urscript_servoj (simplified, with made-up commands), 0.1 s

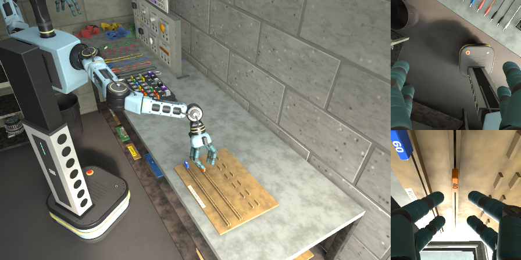R joints 103 123 -110 62 62 -68 -22, 31 -838 925, -23 -39 -89, 87 -50 0, 29, tips 18 -22 131, 19 23 131, -19 23 131, -19 -23 131. L joints 153 52 -122 98 -52 107 -50, 401 269 1261, 0 0 -100, 0 -100 0, 112, tips 19 66 131, 19 -66 131, -19 -66 131, -19 66 131. Torso joints 730. Base. Camera -776 -1250 1828, 68 39 -63, 50 -86 1
right: servoj([1.8040, 2.1413, -1.9149, 1.0863, 1.0860, -1.1795, -0.3772])
right: rq_move(189)
right: set_thumb([0.018, -0.022, 0.131])
right: set_index([0.019, 0.023, 0.131])
right: set_middle([-0.019, 0.023, 0.131])
right: set_ring([-0.019, -0.023, 0.131])
left: servoj([2.6757, 0.9140, -2.1303, 1.7029, -0.9088, 1.8617, -0.8699])
left: rq_move(0)
left: set_thumb([0.019, 0.066, 0.131])
left: set_index([0.019, -0.066, 0.131])
left: set_middle([-0.019, -0.066, 0.131])
left: set_ring([-0.019, 0.066, 0.131])
set_torso([0.730])
set_base([0.000, 0.000, 0.0000])

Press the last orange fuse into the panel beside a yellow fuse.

right: servoj([1.8034, 2.1415, -1.9165, 1.0885, 1.0844, -1.1785, -0.3740])
right: set_ring([-0.019, -0.022, 0.131])
left: servoj([2.6755, 0.9130, -2.1302, 1.7028, -0.9085, 1.8616, -0.8694])
set_base([0.000, 0.000, 0.0001])
